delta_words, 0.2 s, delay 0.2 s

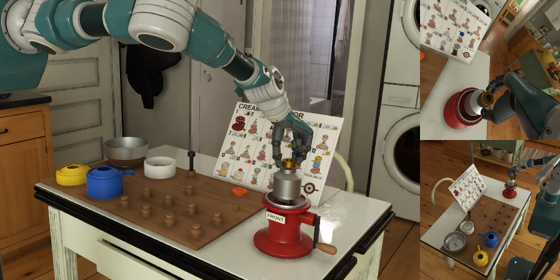R 199 327 983, 0 100 -1, 84 1 54, 41, tips 15 19 124, 24 75 125, 6 75 125, -10 40 66, -22 40 59. Camera 1329, 0 27 96, 100 -2 0

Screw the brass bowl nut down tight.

R right 2 ccw 22 close 1t500500500i500499500m500499500r500500500l501499501
